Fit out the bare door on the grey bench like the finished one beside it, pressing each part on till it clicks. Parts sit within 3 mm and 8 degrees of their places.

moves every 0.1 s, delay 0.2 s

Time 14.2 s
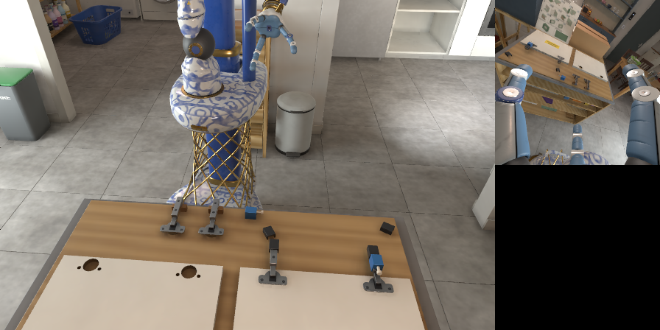C539 R515601514484533407402504518142t500418647i571541647m429541647e456537574

hold
R500500500500500499500t500506500i495497500m505497500
R500500500500501498500t500512500i490494500m510494500
Rt500511500i490494500m510494500
Rt500509499i491495499m509495499
Rt500506500i491495500m509495500
Rt500505500i490495500m510495500
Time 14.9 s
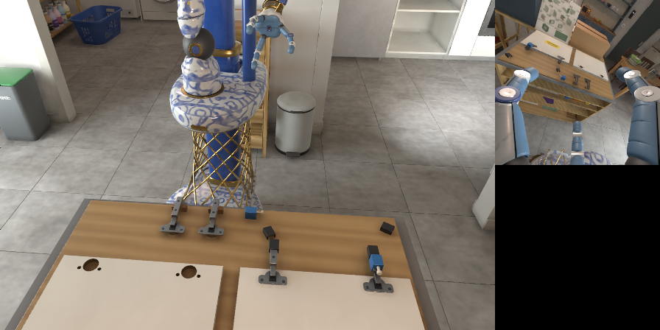C539 R515601514484534407402505519121t500431647i559534647m441534647e456537575

Rt500506500i490494500m510494500
Rt500507500i490494500m510494500 B501501500
Rt500508500i490494500m510494500 B506506500
Rt500508500i490494500m510494500 B516516500
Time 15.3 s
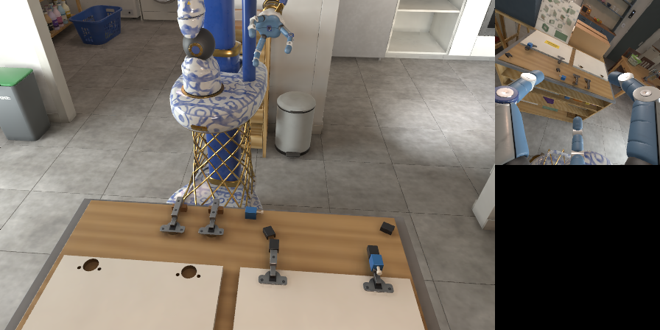C539 R515601514484534407402505519100t500438647i549528647m451528647e456537574

Rt500508500i490494500m510494500 B528527500
R501501497500500500500t500508500i490494500m510494500 B536535501
Rt500508500i489494500m511494500 B540538501
Rt500511500i495497500m505497500 B540538501
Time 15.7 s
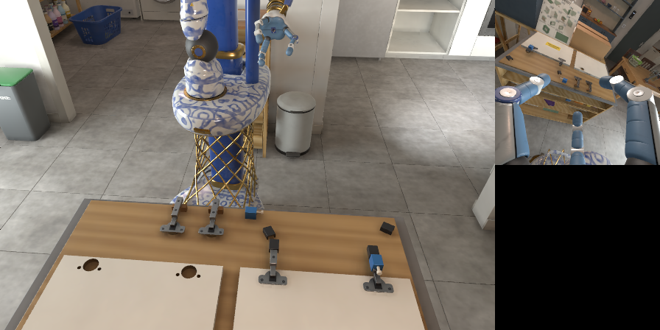C539 R521601505484534407402505519075t500448647i537521647m463521647e463537562

Rt500512500i495497500m505497500 B535534500
R500499501t500512500 B527526500
Rt500504499i493496498m507496498 B516515500
Rt500502500i499499500m501499500
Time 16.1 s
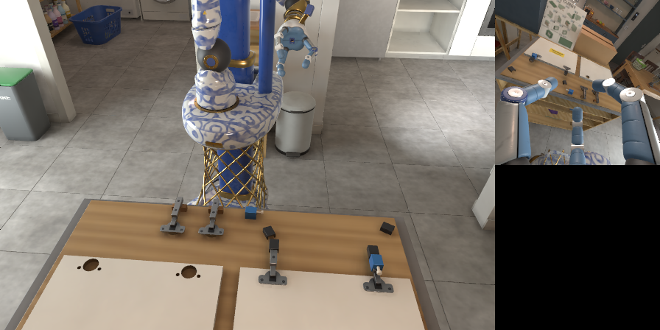C539 R534601484484534407402505519052t500463647i528516647m472516647e474537545

Rt500503499i497498499m503498499
Rt500516496i484491493m516491493
Rt500501500i502501500m498501500
Rt500499501
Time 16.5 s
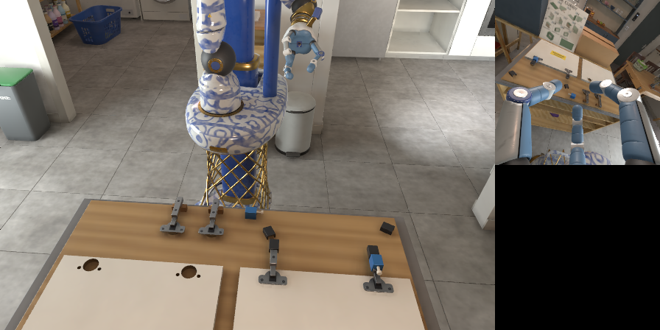C539 R534601483484533407402506519037t500470645i522512645m478512645e475537543

hold
hold
hold
hold
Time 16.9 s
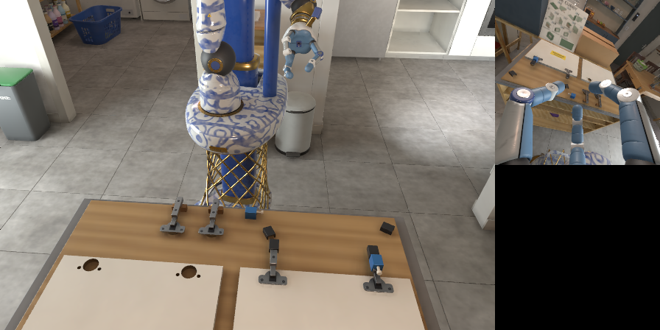C539 R534601483484533407402506519046t500469646i527516646m473516646e475537543

R500503498501500500500
R499513494505502500500
R496527489510504499500
R494540484516507497500
R491552480521509495500
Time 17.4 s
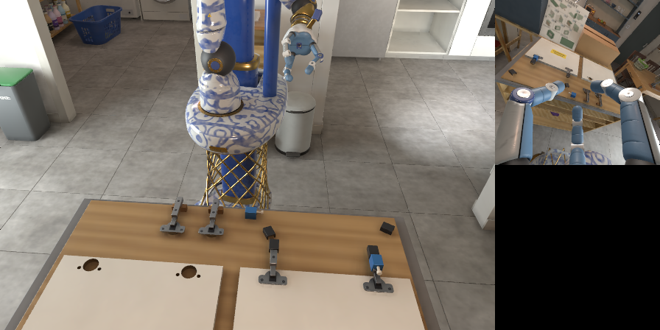C539 R534607481482540410403504522047t500469646i527516646m473516646e477537543

R488562478524512491500
R486567478525515486500
R484568477524519481500
R482565474521522476500
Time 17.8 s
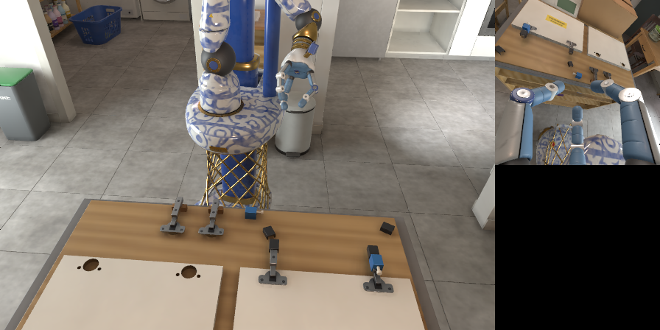C539 R529633472474569432409505540047t500469646i527516646m473516646e487537538

R481558468516524471500
R478548460509526469500e519508470
R471537451502528469500e517510468
R463525444494529471500e512512467
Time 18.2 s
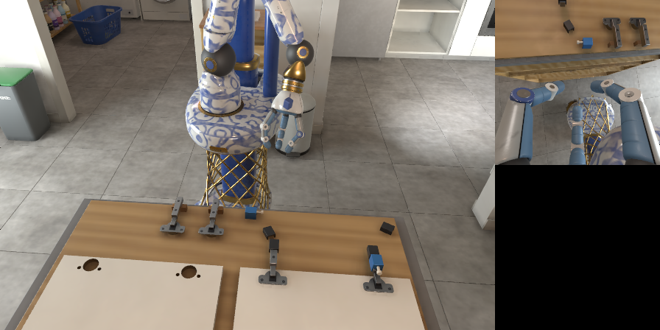C539 R522657461484589457429520567047t500469646i527516646m473516646e498540527

R452513441488528475500
R444504443484525480500e504512469
R440497449482522486500e504512472
R441491458482519491500
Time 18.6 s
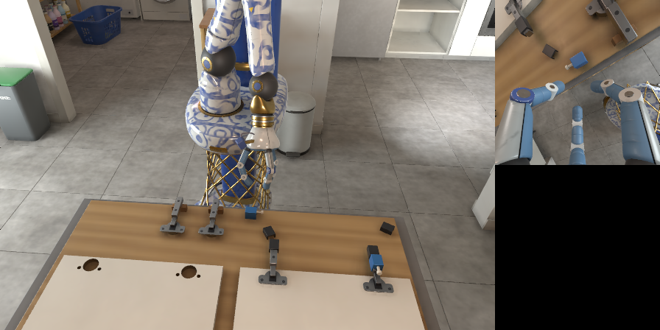C539 R503667434502586450478549584047t500469646i527516646m473516646e501545512

R447489469484516494500
R459491479488511497500
R475494488492506499500
R490497495
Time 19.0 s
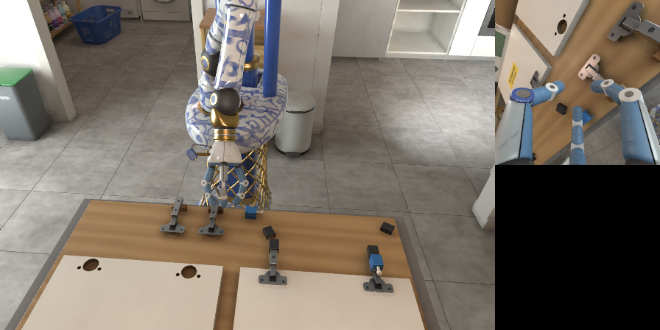C539 R483664421497575434502566575047t500469646i527516646m473516646e501549504

hold
hold
R500500501
hold
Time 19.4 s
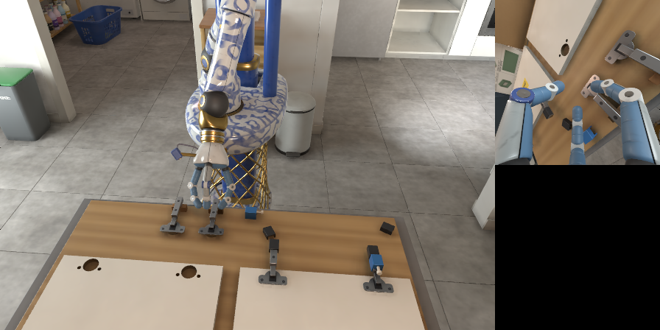C539 R479662418496572431504570572047t500469646i527516646m473516646e502550503

hold
hold
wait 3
R500505498t500504500i496498500m504498500
R501511497500501500500
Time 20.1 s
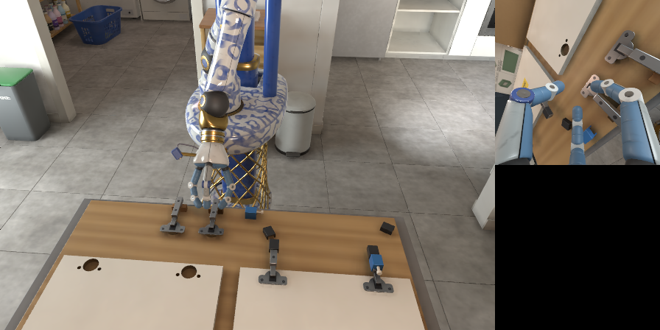C539 R479663418496572431504570572047t500469646i527516646m473516646e502550503

R501517495t500504500
R501519495t500504500i496498500m504498500
R500519495t500504500
R501518495500501501500t500504500i497498500m503498500
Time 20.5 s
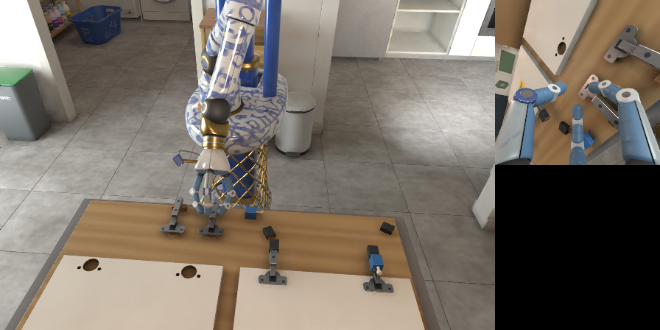C539 R479669417495572431505569572037t500474646i523513646m477513646e506555497

R501515496t500504500i496498500m504498500
R501511498t500504500
R500507499t500504500i496498500m504498500
R500504499t500504500i496498500m504498500
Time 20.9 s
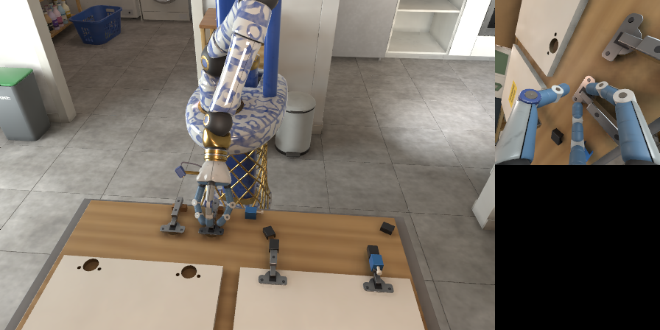C539 R480676415494572431505569572027t500480646i519511646m481511646e510560492

Rt500504500i496498500m504498500
Rt500504500i496498500m504498500
Rt500504500i496498500m504498500
Rt500504500i496498500m504498500
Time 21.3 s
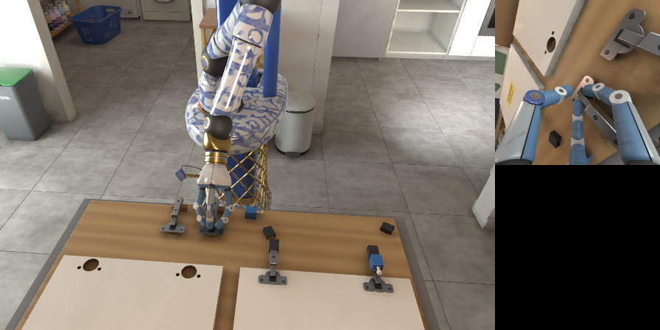C539 R480677415494572431505569572018t500484646i515509646m485509646e510561491

Rt500504500i496498500m504498500
Rt500504500i501500500m499500500
Rt500504501i501500500m499500500
Rt500504500
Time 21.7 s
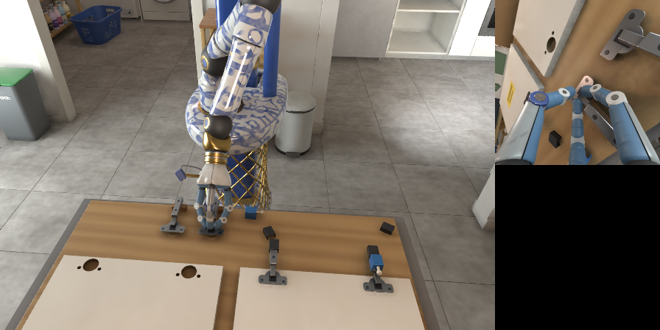C539 R480677415494572431505569572011t500490646i513508647m487507647e510561491

Rt500505500
Rt500502499i497498499m503499499
Rt500505497i491495496m509495496
Rt500502500i495498500m505498500
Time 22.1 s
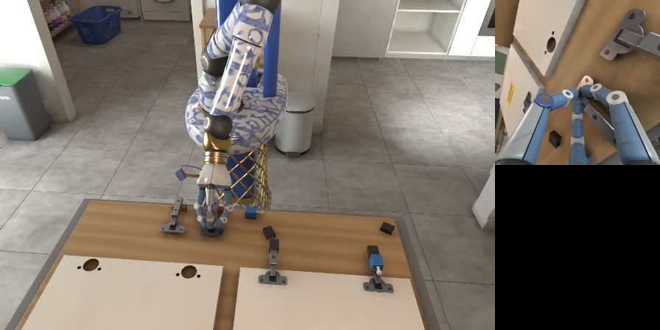C539 R480677415494572431505569572008t500494646i513507647m487507647e510561491

Rt500502499i496498498m504498498
Rt500506497i490496494m510495494
R499498500t500510493i484492489m516492489
R499491499
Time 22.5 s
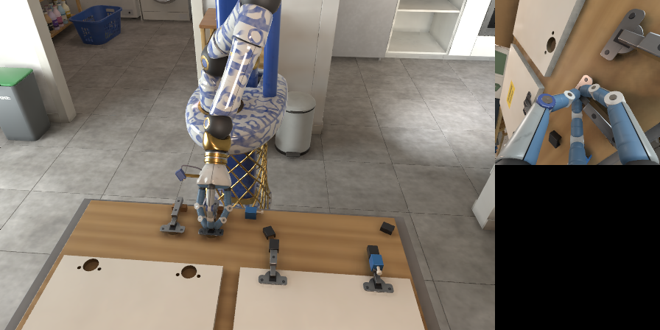C539 R480677415494572431505569572002t500498644i512505646m488505646e510561491

R499482495t500508496
R495478480501500500500
R489480464502500500500t500507496
R484488453503500500500
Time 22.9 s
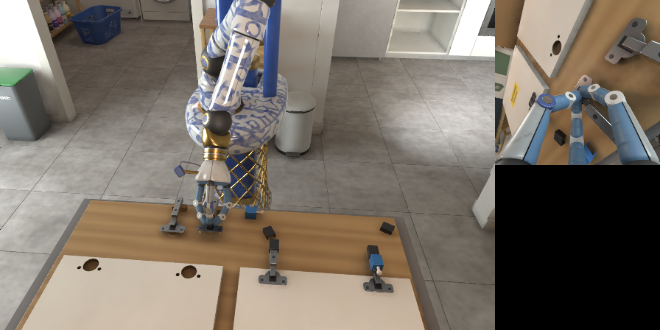C539 R478669409494573431505569572001t500499644i511505646m489505646e506557494

R483495450503499499500
R485500453
R487502460501500500500
R492505473
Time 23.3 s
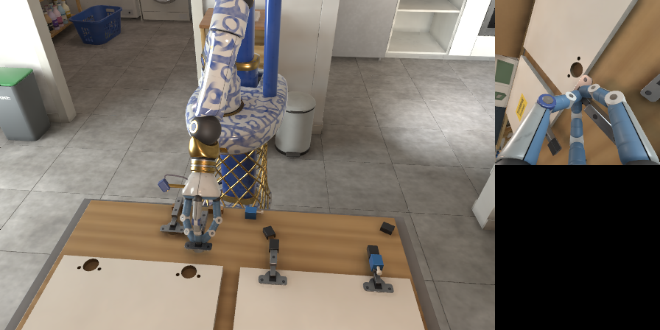C539 R471668389494575434505566575001t500499644i511505645m489505646e491560485

R495506485
R498504494i484494491m516494491
hold
hold
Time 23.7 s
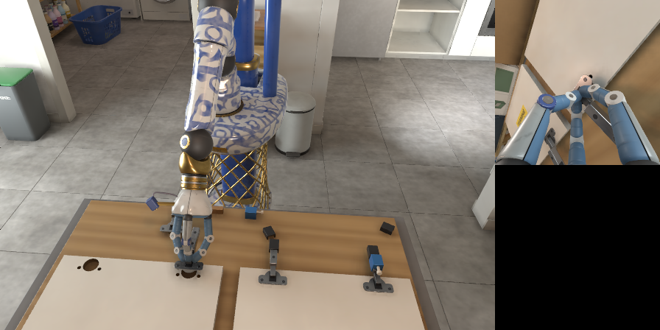C539 R469670383494575434505566575001t500499644i511505646m489505646e485564480

hold
hold
R500501499501500499500
R499502498502500499500
R498502498503500499500
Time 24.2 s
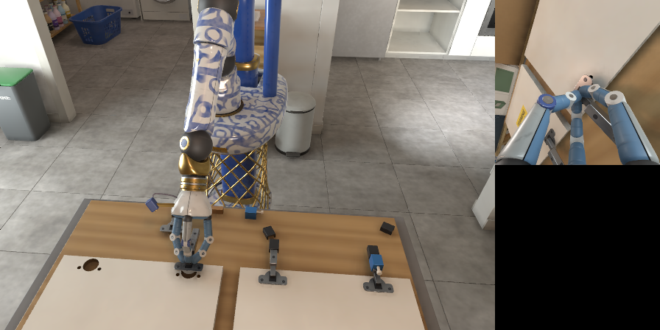C539 R470670383494575435505566575001t500499644i511505646m489505646e484564480

R499502498
R499502499502500499500
R500504500
R499504500
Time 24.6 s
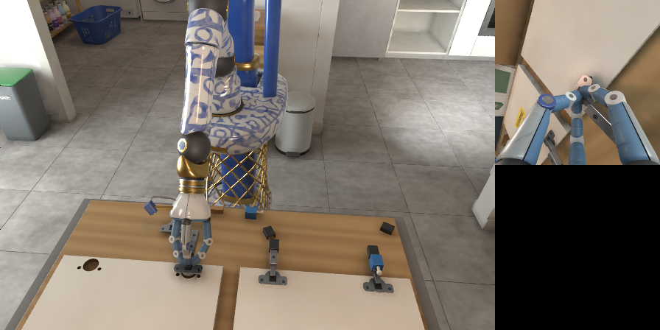C539 R469671382495578437506563577001t500499644i511505646m489505646e478564479

R501504500
R500505500t500506497i483495491m517495491
R500506500
R501507500
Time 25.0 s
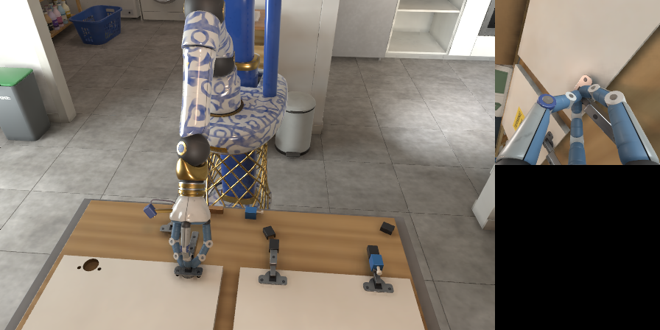C539 R469673382495578437506563578001t500499644i511505646m489505646e478565478

R502506500
Rt500507496m516495491
R500501500
hold
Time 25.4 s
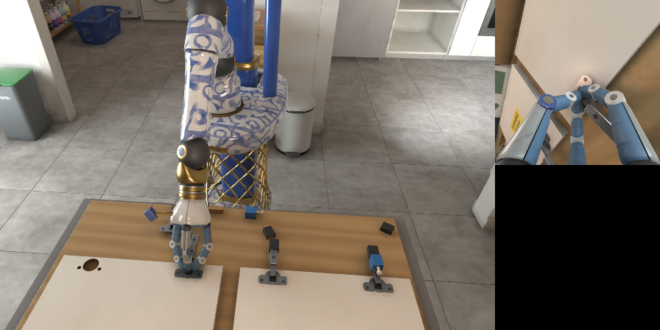C539 R469675382495578437506563578001t500499644i511505646m489505646e480566477

hold
hold
R500506501
R500511502
R500515502
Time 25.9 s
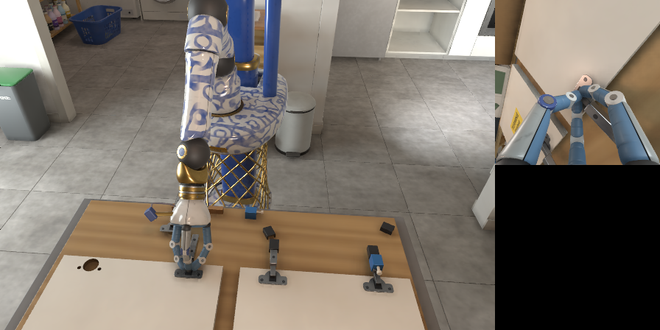C539 R469675382495578437506563577001t500499644i512504646m489505646e480567477

R500519502i485494491m515494491
R500521503t500506497i487496493m513495493
R500523502t500503499i492500497m507499497
R500523501t500503499i494502498m506502498
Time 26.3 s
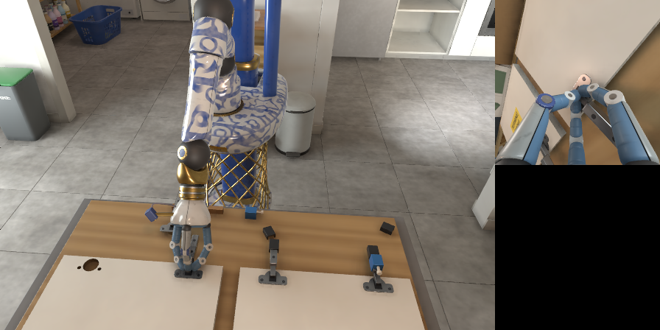C539 R469676383496576436506564576002t500496644i512501645m489502645e484568476

hold
R500516499
R500510498
R500505497
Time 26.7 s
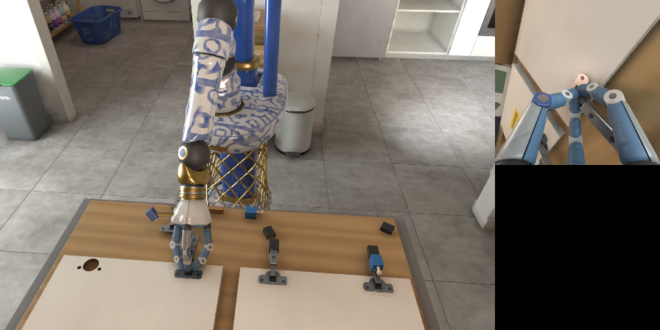C539 R469676383495577436506564576004t500494644i512501645m488502645e485568476

R500502498
R500500498
R500500499
R500500499t500501500i493498497m506497497
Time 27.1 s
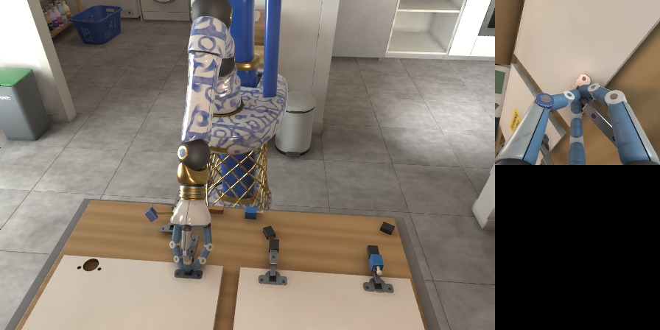C539 R469675382495578437506563577003t500497644i512504646m488505646e481567477

Rt500501500i492497496m508496496
Rt500502499i490496495m509496495
Rt500503499i489495495m510495495
Ri492496496m508496496
R500500500t500501500i497499499m503499499
R500499499t500499500i501500500m499500500
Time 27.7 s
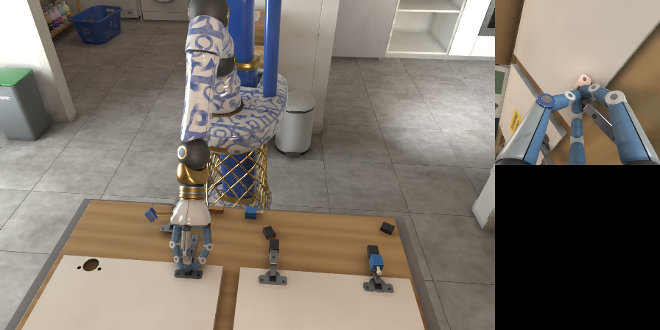C539 R469675382495578437506563578003t500498644i513505646m488505646e480567477

R500498499t500498500i501501500m499501500
R500498500t500497500i502501500m498501500
R500498500t500497500
Rt500492501i505503500m495503500
R500499500t500487502i505505500m494504500
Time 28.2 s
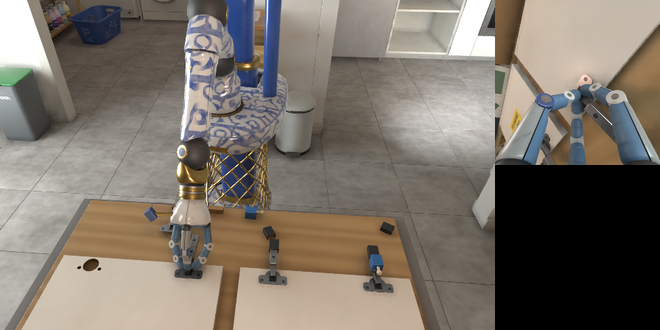C539 R469674382495578438506563578008t500495644i515506646m486506646e479566477

Rt500488502i503504500m496503500
Rt500492501i500502500m499502500
Rt500496500
Rt500498500
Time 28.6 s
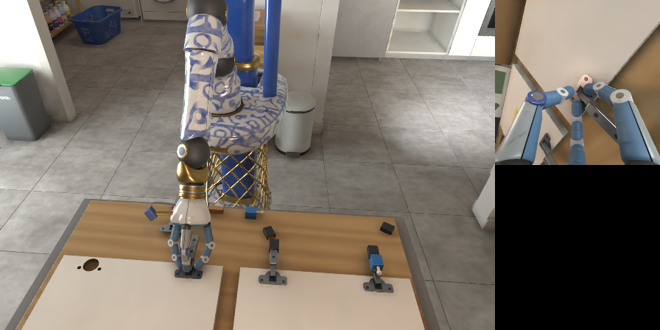C539 R469674382495578438506563578024t500482646i518510646m482510646e479566478

hold
R500498500t500496501i503502501m497502501
R501490500t500490501i508505501m492505501
R505481501500499500500t500488500i510506500m490506500
R519477506501496500500
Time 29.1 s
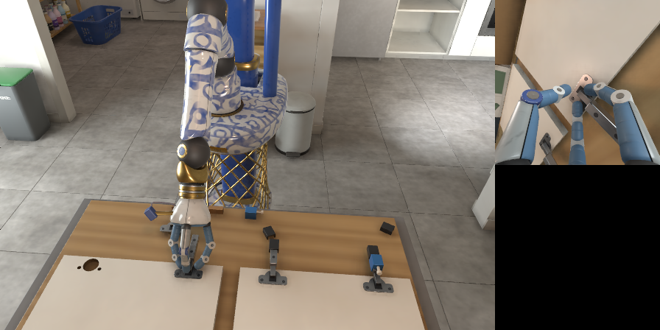C539 R469674382495578438506563578028t500478646i519511647m481511647e478565478

R535478511501492500500t500496500
R547486514502489500500
R552494515502488500500
R552499515501488499500
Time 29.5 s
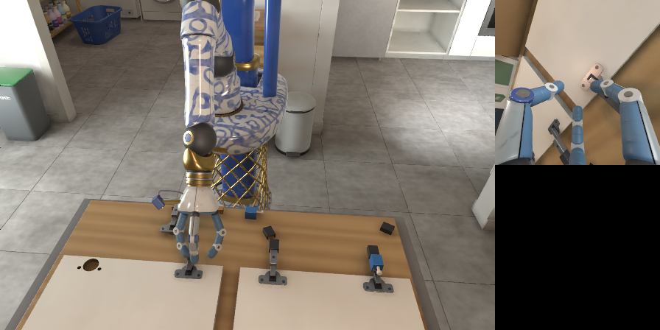C539 R479664385500578438500562578048t500468647i528516646m472516646e476559485

R555500516501487499500
R554501516501486499500
R553501515501485499500
R553500515500484499500
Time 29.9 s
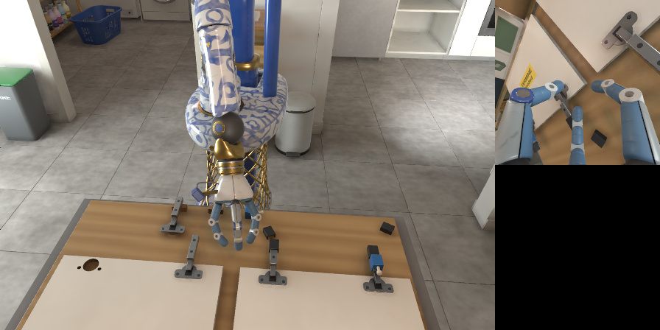C539 R502664392511579440486561578049t500468647i528516646m472516646e482557487

R552500516500485499500
R553500516499485499500
R554501515499485498500
R553501515499485498500
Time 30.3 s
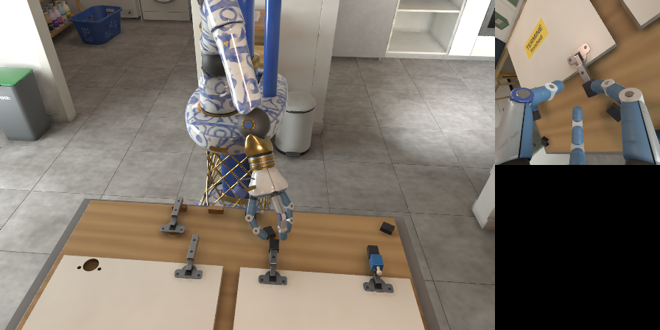C539 R525664399525579444470561573049t500468647i528516646m472516646e486557487

R552501515498485498500
R553500515497485498500
R554500516497485498500
R552500515497486498500
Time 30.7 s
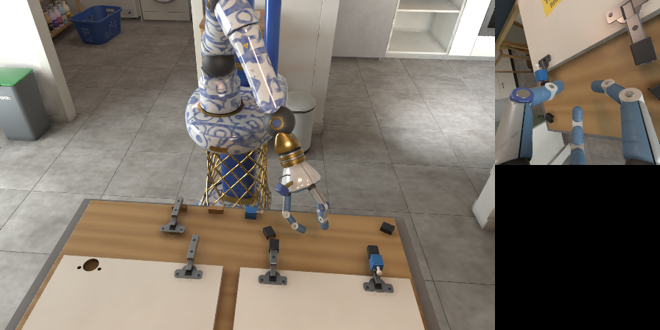C539 R548664406538577449456563563049t500468647i528516646m472516646e492559486

R553500515497487498500
R553501515497487498500
R551504514497488498500e520512495
R545509512497490498500e526513497
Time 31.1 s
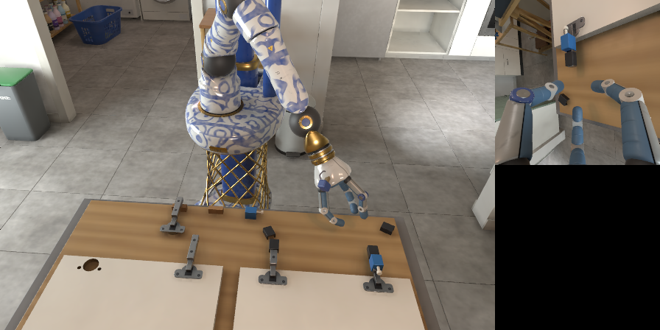C539 R571664413549574455446567551049t500468647i528516646m472516646e501563485

R536515510498492498500
R521517506498495498500
R507516502
R501508500499499499500
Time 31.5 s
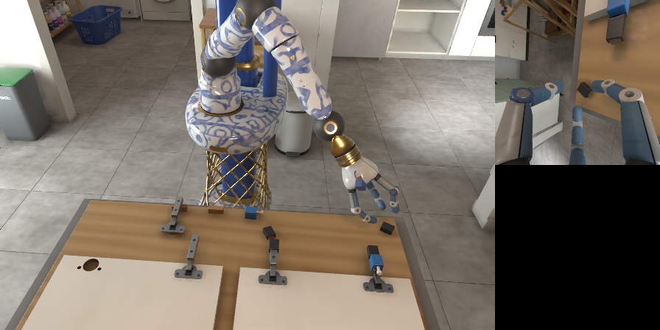C539 R589670418557571460441570540049t500468647i528516646m472516646e511568484

R499503500
hold
hold
hold
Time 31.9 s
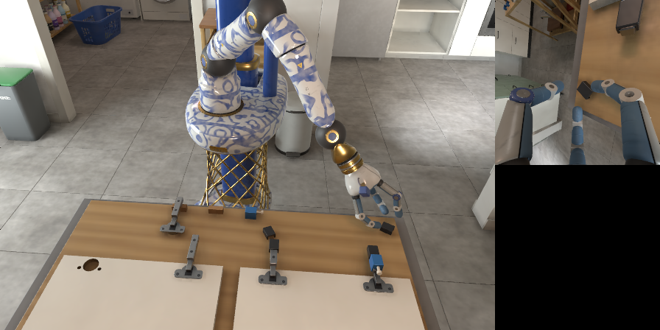C539 R590672418558571460441571539049t500468647i528516646m472516646e514569485

hold
R503505498t500505500i496498500m504498500
R506511497
R506513497t500505500i496498500
R503512498500501500500t500505500i496498500m504498500
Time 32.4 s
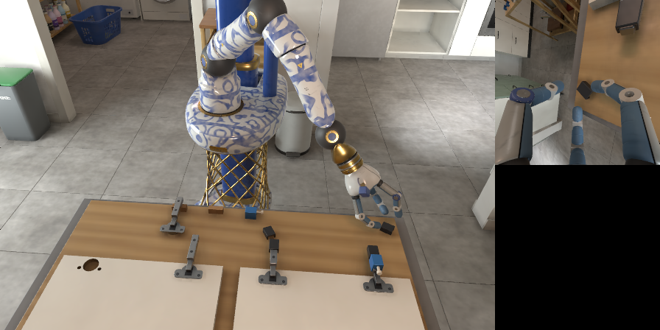C539 R590674418558571460441571539045t500470647i526515646m473515646e515571484

R502508498t500505500i496498500m504498500
R501505499t500505500i496498500m504498500
R500502499t500505500i496498500m504498500
Rt500505500i496498500m504498500
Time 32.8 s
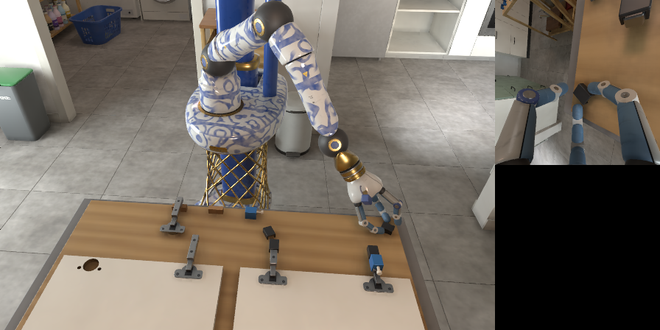C539 R592679417558571459441571540032t500477647i521513646m478513646e518574483

Rt500505500i496497500m504498500
Rt500505500i496497500m504498500
Rt500505500i501500500m499500500
Rt500505500i501501500m499500500
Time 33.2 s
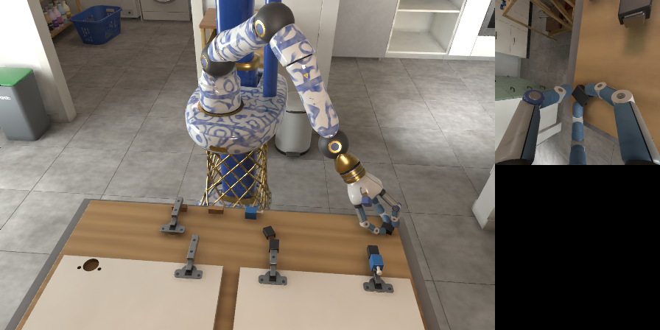C539 R592679417558571459441571540023t500483647i518510647m481511647e518574483

Rt500505500
Rt500505500
Rt500505500
Rt500505500
